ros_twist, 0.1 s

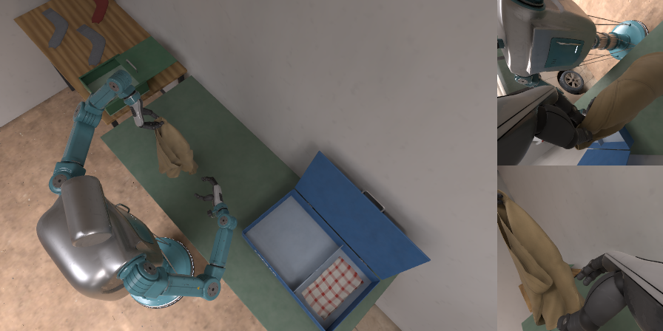R 445 -47 354, -33 88 -34, 91 39 14, 67, tips 15 6 124, 21 88 126, 4 88 125. L 457 184 643, 63 -44 -64, 77 49 41, 0, tips 15 -37 125, 22 -49 125, 4 -46 125. Base. Camera 186 -545 1827, 31 26 -91, 72 -69 4

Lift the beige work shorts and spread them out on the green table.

right_twist: {linear: {x: 0.027, y: 0.092, z: -0.067}, angular: {x: 0.22, y: 0.13, z: -0.14}}
right_gripper: {position: 0.067}
right_thumb: {thumb_x: 0.000, thumb_y: 0.000, thumb_z: 0.000}
right_index: {index_x: 0.000, index_y: 0.000, index_z: 0.000}
right_middle: {middle_x: 0.000, middle_y: 0.000, middle_z: 0.000}
left_twist: {linear: {x: 0.000, y: 0.000, z: 0.000}, angular: {x: 0.00, y: 0.00, z: 0.00}}
left_gripper: {position: 0.000}
left_thumb: {thumb_x: 0.000, thumb_y: 0.000, thumb_z: 0.000}
left_index: {index_x: 0.000, index_y: 0.000, index_z: 0.000}
left_middle: {middle_x: 0.000, middle_y: 0.000, middle_z: 0.000}
cmd_vel: {linear: {x: 0.000, y: 0.000}, angular: {z: 0.00}}
